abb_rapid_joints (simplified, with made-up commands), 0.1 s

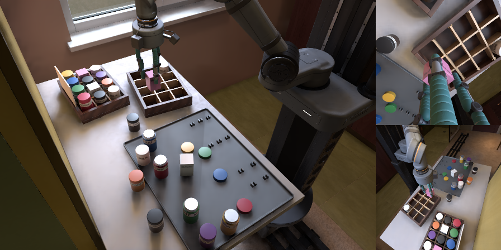R joints 2 47 35 78 -23 79 -68, 495 -327 156, 0 0 -100, -6 -100 0, 50. Torso joints 718. Camera 853 464 779, -38 -58 -72, -84 53 2
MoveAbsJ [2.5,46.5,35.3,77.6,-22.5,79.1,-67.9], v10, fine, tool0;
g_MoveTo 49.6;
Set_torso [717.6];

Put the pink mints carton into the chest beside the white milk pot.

MoveAbsJ [9.3,44.4,37.9,72.8,-23.5,81.8,-71.6], v400, fine, tool0;
g_MoveTo 45.3;
